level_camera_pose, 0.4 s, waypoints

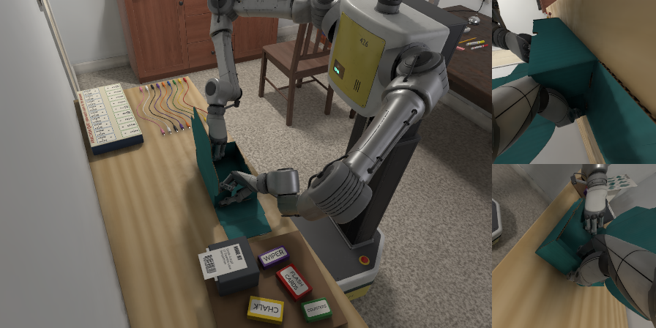R -93 878 974, -29 96 -3, 27 5 -96, 10, tips 18 45 135, 25 72 135, 7 70 134, -11 47 58. L -54 885 754, -78 49 -39, 45 -1 -90, 0, tips 17 -42 133, 26 -57 134, 6 -55 134, -11 -46 60. Base. Camera 911, 2 69 72, 100 -3 0
R477720493471596497527505404010t500500500i500500500m500500500r500500500 L487721438422549461545499410000t500500500i500500500m500500500r500500500 B500500500

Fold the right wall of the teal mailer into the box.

R477724494473596499526506404037t496479500i501509501m500511502r501498511 L486723438420546460544500410000t503474489i496512495m500510494r500501501
